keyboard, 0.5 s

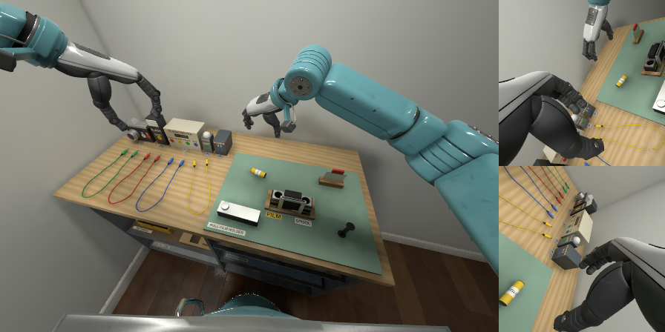R 42 298 424, 17 94 30, -86 0 51, 80, tips 15 -1 124, 21 94 126, 4 94 126. L -235 193 315, 0 100 -1, -68 0 -73, 53, tips 15 -13 124, 21 -81 125, 4 -81 126. Base. Head 2 48. Camera 557, 0 74 67, 100 0 0

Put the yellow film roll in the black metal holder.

B -3 1 -13.2
